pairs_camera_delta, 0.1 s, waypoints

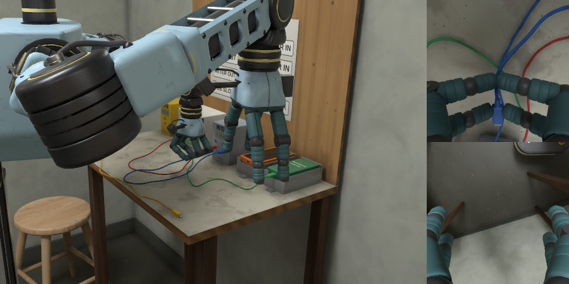R 60 23 685, -3 95 31, -29 -31 91, 112, tips 19 -66 131, 19 66 131, -19 66 131, -19 -66 131. L -69 56 1319, -5 96 29, -79 -22 58, 0, tips 19 5 108, 19 -7 108, -19 -12 107, -19 12 107. Base. Camera 520, 2 -95 -32

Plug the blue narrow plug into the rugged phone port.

R: position x=+0 y=+0 z=+0 rotation rx=+0.1 ry=+0.0 rz=+0.0 | L: position x=+105 y=+21 z=-24 rotation rx=+0.3 ry=+11.0 rz=+3.3 thumb thumb_x=+0 thumb_y=-5 thumb_z=-3 index index_x=+0 index_y=+9 index_z=-7 middle middle_x=+0 middle_y=+7 middle_z=-4 ring ring_x=+0 ring_y=-6 ring_z=-4 | base forward=+0 left=+0 turn_left=+0.0
